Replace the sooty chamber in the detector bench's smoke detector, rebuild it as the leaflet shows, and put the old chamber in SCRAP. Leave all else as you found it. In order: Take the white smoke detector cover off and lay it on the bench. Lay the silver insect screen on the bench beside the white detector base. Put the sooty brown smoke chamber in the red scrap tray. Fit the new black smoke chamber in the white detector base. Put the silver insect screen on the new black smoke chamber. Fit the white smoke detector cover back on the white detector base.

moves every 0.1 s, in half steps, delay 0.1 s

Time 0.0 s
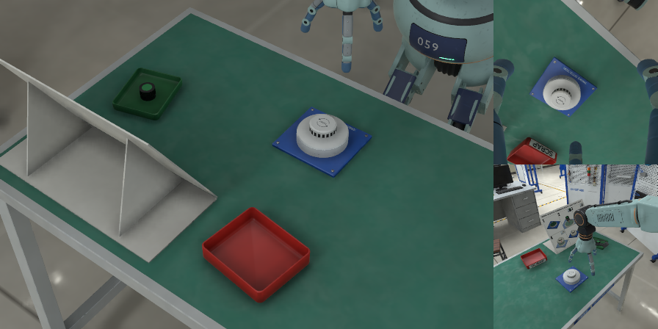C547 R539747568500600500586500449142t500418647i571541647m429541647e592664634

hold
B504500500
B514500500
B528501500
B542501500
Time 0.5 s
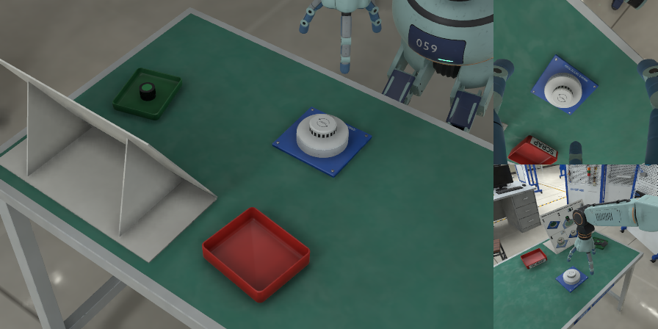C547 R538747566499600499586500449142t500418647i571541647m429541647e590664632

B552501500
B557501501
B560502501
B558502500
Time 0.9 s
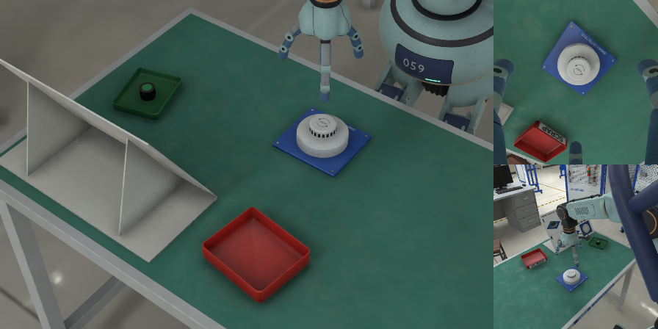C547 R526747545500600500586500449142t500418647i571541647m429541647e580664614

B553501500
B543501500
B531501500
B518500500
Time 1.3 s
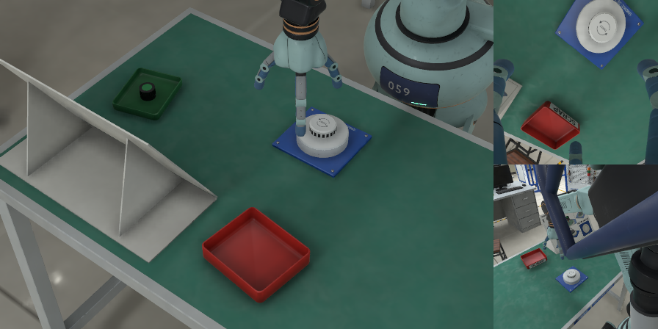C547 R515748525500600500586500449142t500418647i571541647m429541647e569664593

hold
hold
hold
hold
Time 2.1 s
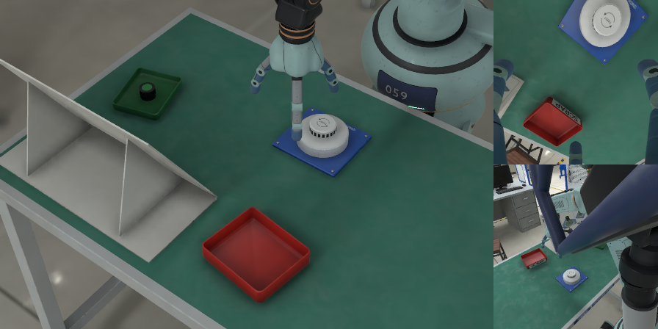C547 R514747523500600500586500449142t500418647i571541647m429541647e566664589

R513508517500566500500t500512500i490494500m510494500
R515510521500580500500t500511500i491495500m509495500
R515510521500580500500t500508499i497499499m503499499
R515512521500582500500t500504500i497498500m503498500
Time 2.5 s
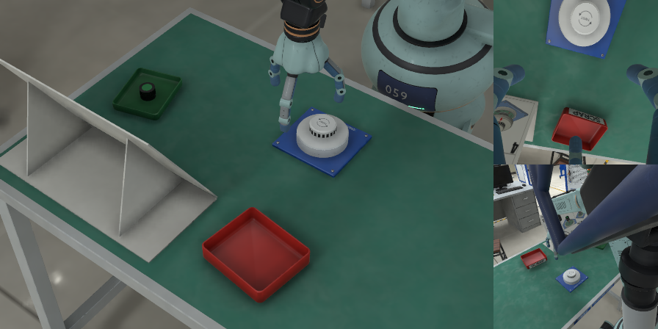C547 R517749527499600500553500415123t500431647i560535647m440535647e568662592

R517512522500584500500t500498500i497498500m503498500
R515512521500584500500t500499500
R515514521501582498500i497498500m503498500
R513514520500580500500t500511501i485492501m515492501
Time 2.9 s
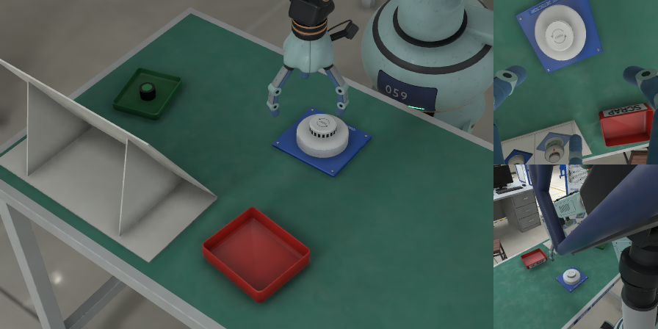C547 R520752532499600500492500400118t500432647i557533647m443533647e571660595

R514514518500582500500t500504501i495497501m505497501
R516514519500582500500t500499499i504502499m496502499
R513514520500584500500t500495499
R513516520500584500500
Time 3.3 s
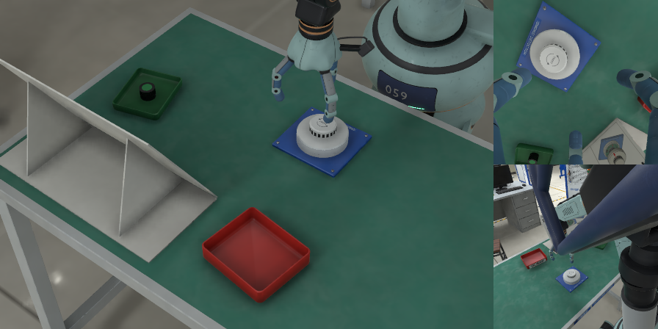C547 R523755536499600500435499424109t500436647i554531647m446531647e573658598

R514518518501582498500t500499500
R513518517500582500500i501501500m499501500
R513518517500584500500
R513518517500582500500
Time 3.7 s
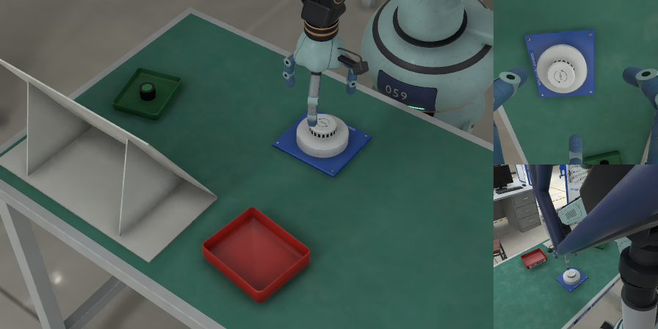C547 R526759540500600500403500477116t500434647i557533646m443533646e575657600

R511520516500582500500
R511520516500582500500
R512520515500582500500
R512522515500582500500
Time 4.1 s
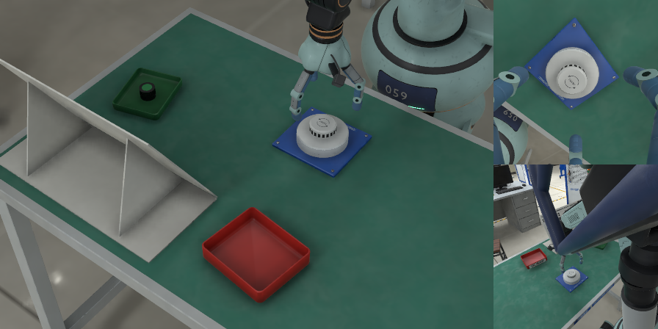C547 R528764544500600500408500539117t500434647i557533646m443533646e576657601

R510522514500582500500
R509522515500580500500
R509520512500572500500
R506512506500544500500
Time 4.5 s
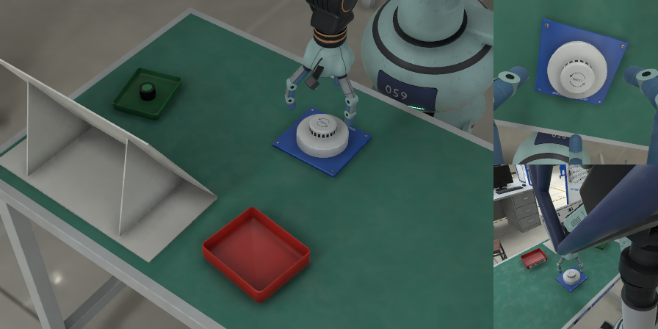C547 R531768547500600500447500585117t500434647i557533646m443533646e576657602

R502504501500516500500
hold
hold
R493510496
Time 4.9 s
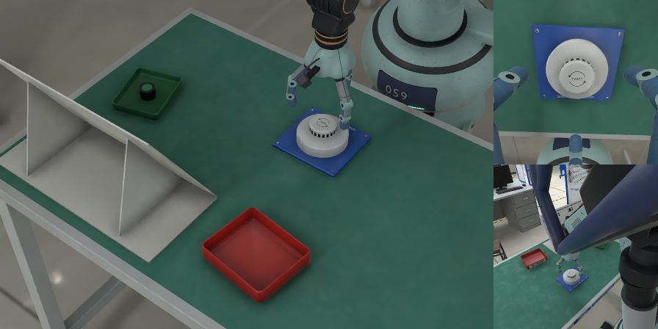C547 R531769547500600500459500591117t500434647i557533646m443533646e576657602

R489522491
R489542491
R493556496
R497554498
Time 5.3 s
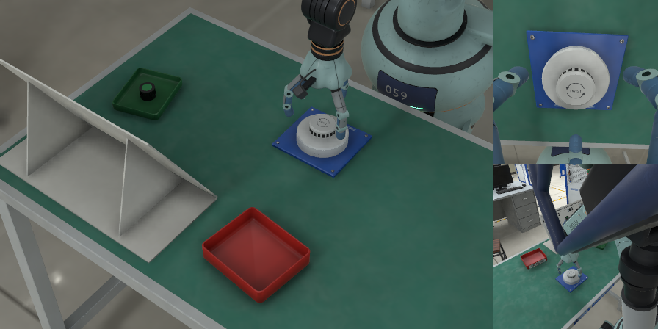C547 R529776546500600500459500591117t500434647i557533646m443533646e573658598

R500544500t500501500i499500500m501500500
R500534500t500507500i491495501m509495501
R500526500t500503500i497498500m503498500
R500518500t500508501i489494501m511494501
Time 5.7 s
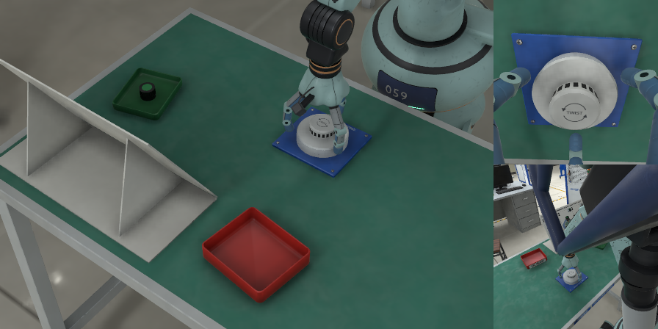C547 R529785545500600500459500591107t500438647i553531647m447531647e569661593

R500514500t500499500i502501500m498501500
hold
Rt500496499i505503499m496502499
hold
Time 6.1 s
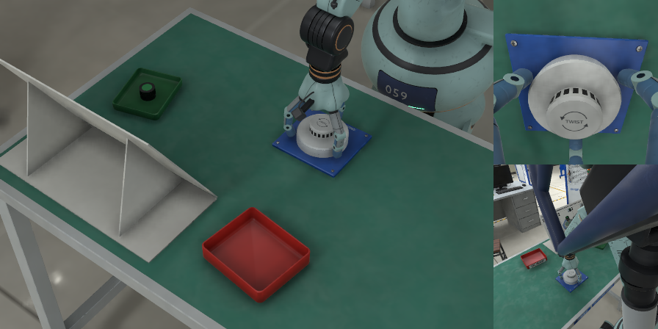C547 R529788545500600500459500591107t500438647i553531647m447531647e567662591

Rt500506500i497498500m504498500
Rt500508500
Ri496497500m505497500
Rt500498500i496498500m500499500
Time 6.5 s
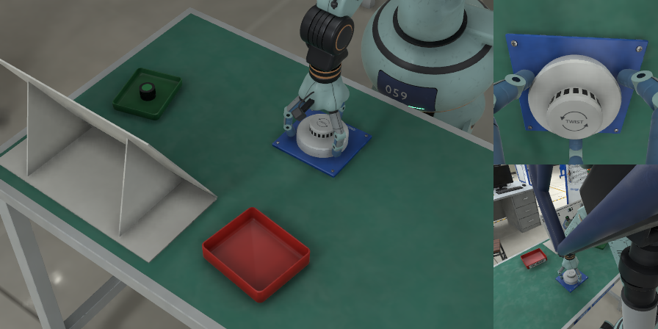C547 R529788545500600500459500591103t500441646i552530647m448530647e567662591

Ri496498500
Ri499500500
Rt500514500i482490499m519489499
Rt500530497i464480492m537479493
Rt500540492i452473482m549472483
R500500500500492500500
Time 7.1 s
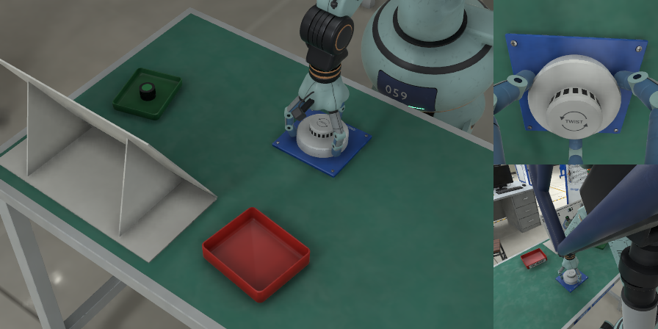C547 R529788545500600500459500591098t500442647i548527647m450529647e567662591

R500500500500476500500
R502500501500458500500i454472483m549473483
R502498501500438500500i456470483m550476483
R502498501500420500500
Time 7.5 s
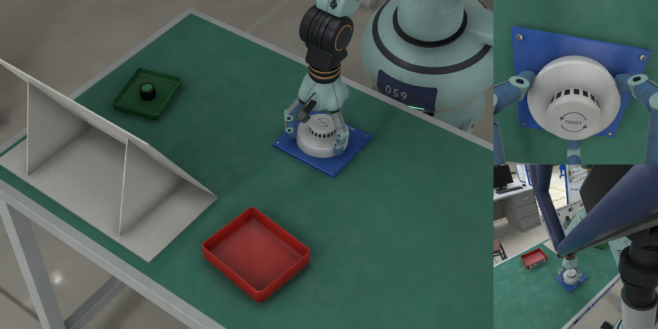C547 R529788545500600500445500583096t500443646i545529646m449526646e567662591

R502498501500404500500
R502498501500394500500
R502498501500394500500
R501498503500394500500
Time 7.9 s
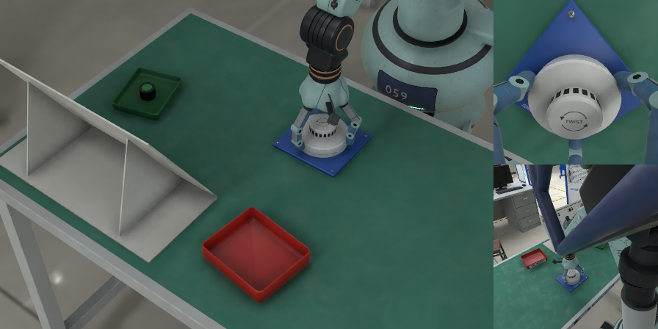C547 R529788545500600500404500529096t500443646i547527647m451528646e568662591

R499498502500394500500
R499498502500394500500
R499498502500394500500
R499498502500396500500
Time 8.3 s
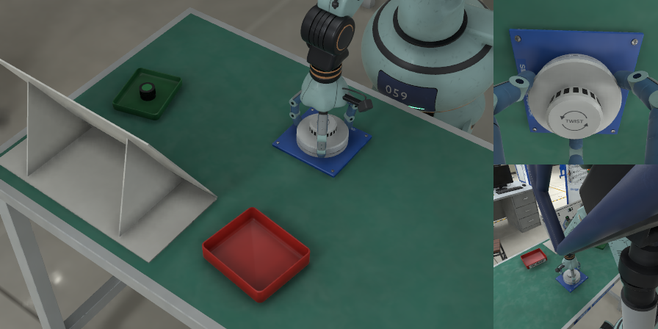C547 R529788545500600500413500451096t500443646i548527647m452528646e568662591

R499498502500394500500i452474483m547473484
R499498502500396500500
R497498501500400500500
R497498501500412500500
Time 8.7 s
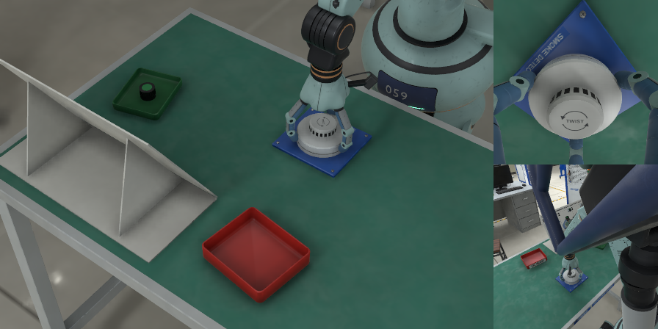C547 R529787545500600500473500404096t500443646i548527647m451529646e568662591

R497498501500426500500
R497500501500442500500
R497500501500458500500
R497500501500468500500
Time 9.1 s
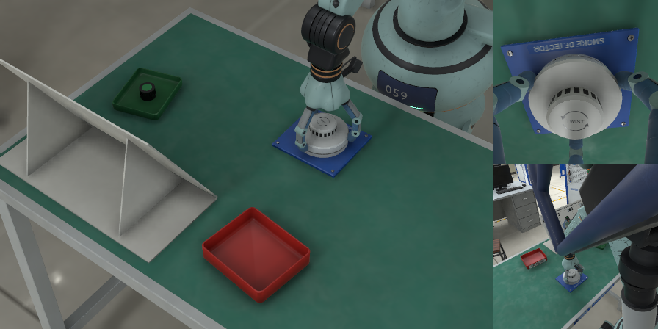C547 R529787545500600500530500405096t500444646i548528647m451529646e568662591

R497500501500474500500
R497498501500480500500
R497494501500484500500
R497492501500488500500
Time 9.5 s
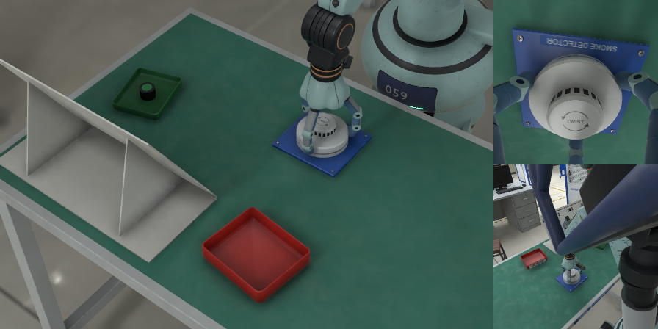C547 R529787545500600500549500413096t500444646i548528647m451529646e568662592

hold
hold
hold
R501492498
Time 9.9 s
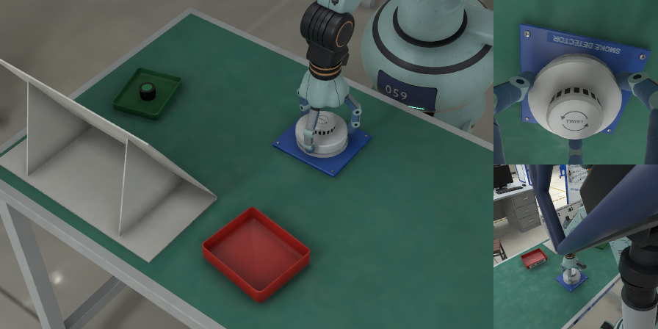C547 R529786546500600500554500416096t500444646i548528647m451528646e568662592

R501484498i453472482m549475484
R500476500
R501468498
R516460486
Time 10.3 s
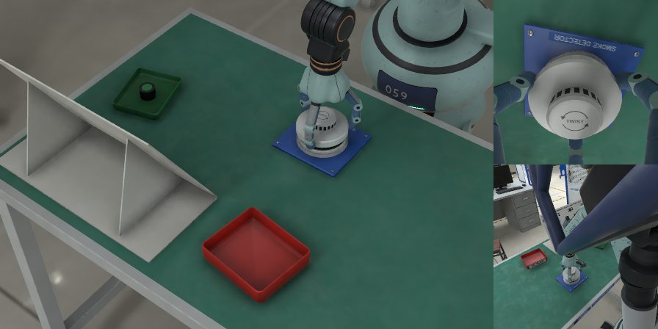C547 R529782545500600500554500416096t500444646i548528647m451528646e570661594

R536458473
R557470458
R573484444
R580494439
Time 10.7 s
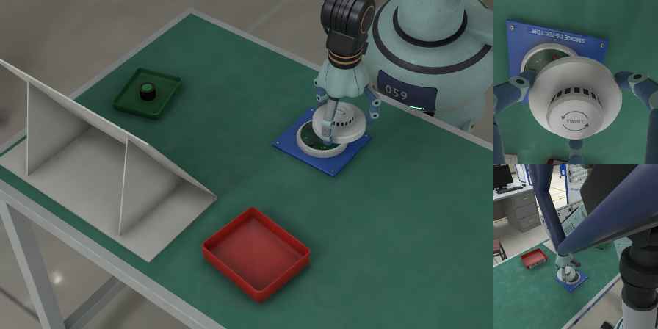C547 R539775538499600500554500416096t500444646i548528647m451528646e574659597

R581502437
R578518443
R569534449
R545544465
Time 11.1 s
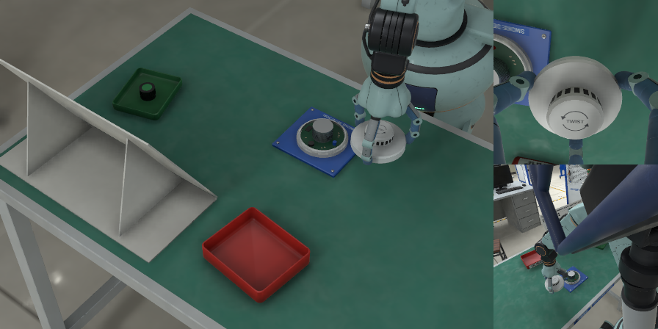C547 R556777526499600501554501416096t500444646i548528647m451528646e577660592

R522546483
R508530495
hold
hold
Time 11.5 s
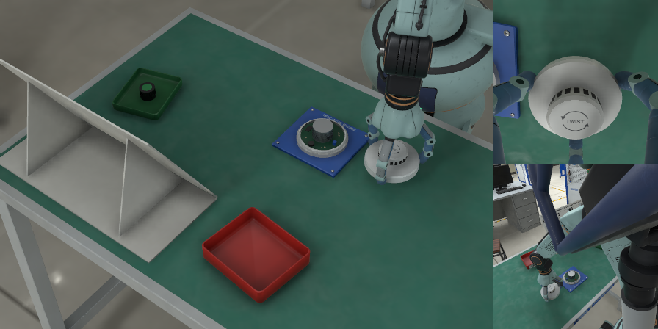C547 R561784522500600500554500416096t500444646i548528647m451528646e576663584

hold
R500512500
R500524500
R500530500
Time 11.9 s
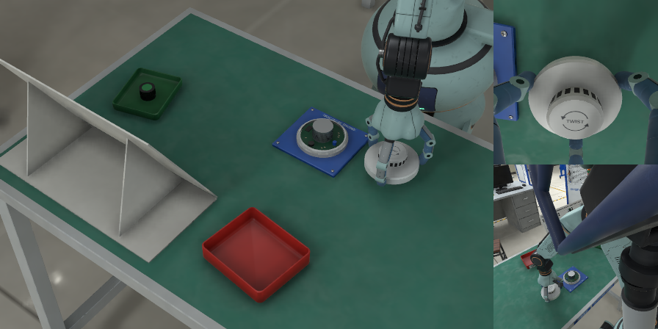C547 R561786522500600500554500416096t500444646i548528647m451528646e576664584

R498530499
R500524500
R500514500
hold
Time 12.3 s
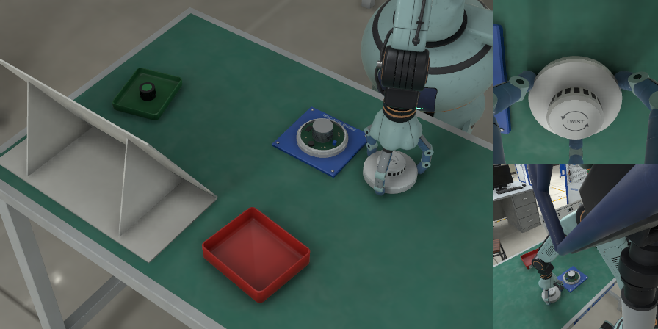C547 R561792522500600500554500416096t500444646i548528647m451528646e575666580

R500504500i453473483m549475484
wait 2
Rt500519499i474485496m526487497
R500502500t500499500i500500501m500500501
Rt500498500i502501500m498501500
Rt500496500i503502500m497502500
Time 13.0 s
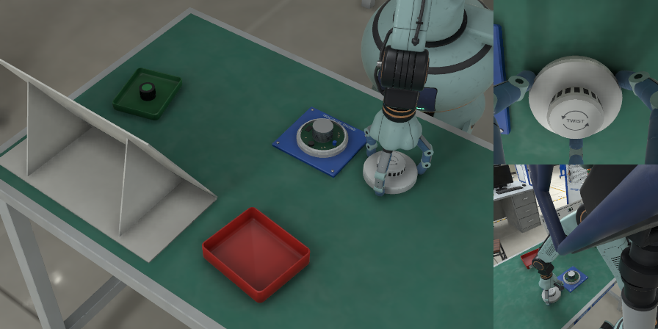C547 R561792522500600500554500416100t500442646i550529647m450529647e575666580

Rt500491500i508505500m492505500
Rt500490500i510506500m490505500
Rt500495500i509505499m490505499
Ri506503499m493503499
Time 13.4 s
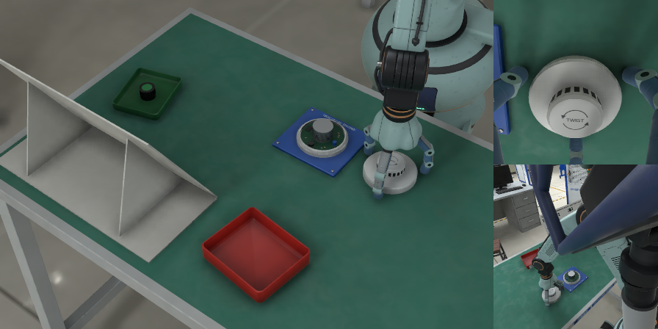C547 R561792522500600500554500416119t500432647i558534647m442534647e575666580

R500500500t500501500i500500499
R500488500i498499500m499500500
R500474500i497498500m504498500
R500460500
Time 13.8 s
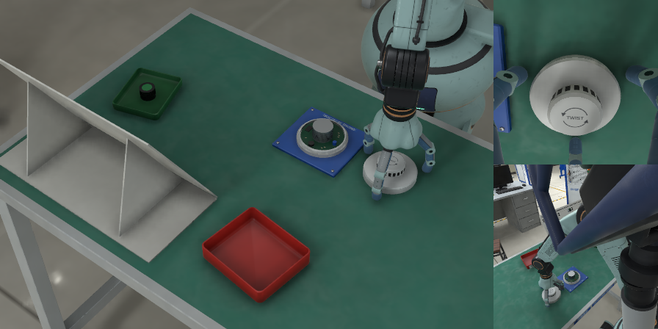C547 R561790522500600500554500416123t500433647i560534646m437536646e575666580

R499450502t500504500i495497500m505498500
R488446509t500510500i489494500m512493500
R474450519i489494500m512493500
R452464536t500507500i489494500m512493500
